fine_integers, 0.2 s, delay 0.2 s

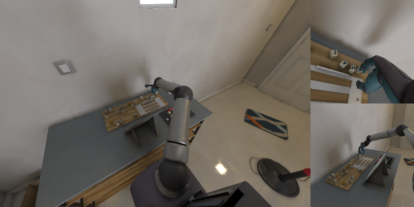R 732 -305 842, -1 -1 -100, 96 -27 -1, 30, tips 14 24 124, 24 69 125, 6 69 125, -10 40 66, -21 39 60. Base. Head -31 44. Camera 13 109 1517, 61 -36 -70, -51 -86 0
73224,-30495,84176,24984,18970,-238,2953,1439,2437,12387,2400,6884,12523,627,6896,12519,-970,4035,6567,-2145,3891,5955,0,0,0,-5367,7758

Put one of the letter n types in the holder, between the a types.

76952,-29636,83515,22869,21583,60,2945,1451,2419,12387,2399,6890,12521,626,6826,12516,-973,4043,6581,-2135,3867,5972,13,-2,-4,-5364,7757
